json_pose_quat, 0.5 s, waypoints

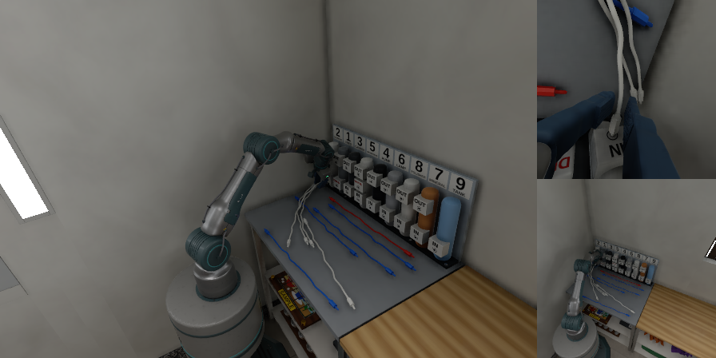R 687 293 64, 11 43 -89, 1 90 44, 19. Base. Camera -53 -887 867, 33 82 -48, 89 -43 -13
{"arm": {"position": [0.687, 0.293, 0.064], "rotation": [0.052, 0.015, 0.973, 0.224], "gripper": 0.019}, "base": [0.000, 0.000, 0.000]}

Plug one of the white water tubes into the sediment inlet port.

{"arm": {"position": [0.689, 0.290, 0.060], "rotation": [0.056, 0.014, 0.973, 0.224]}}
